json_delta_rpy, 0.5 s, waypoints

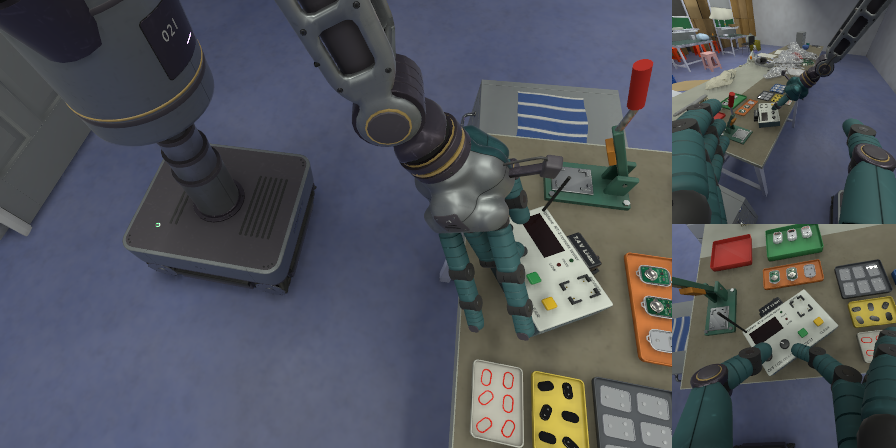R 899 -331 135, 63 3 -78, -9 -99 -11, 33, tips 0 -36 231, 37 158 212, 0 25 234, -37 158 212. L 714 83 418, 32 -90 -29, -94 -34 3, 202, tips 0 120 232, 37 -117 234, 0 -117 234, -37 -117 234. Camera 714 -661 716, -17 45 -88, 98 21 -8

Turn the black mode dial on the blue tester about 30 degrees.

{"right": {"position": {"x": 1.6, "y": -0.7, "z": -2.8}, "rotation": {"roll": -0.5, "pitch": 0.2, "yaw": -0.8}, "thumb": {"thumb_x": 0.0, "thumb_y": 4.4, "thumb_z": 0.8}, "index": {"index_x": 0.0, "index_y": 6.1, "index_z": -6.1}, "middle": {"middle_x": 0.0, "middle_y": 3.5, "middle_z": 0.7}, "ring": {"ring_x": 0.0, "ring_y": 6.1, "ring_z": -6.1}}, "left": {"position": {"x": 0.0, "y": -0.2, "z": -0.2}, "rotation": {"roll": -0.1, "pitch": -0.1, "yaw": -0.1}}}
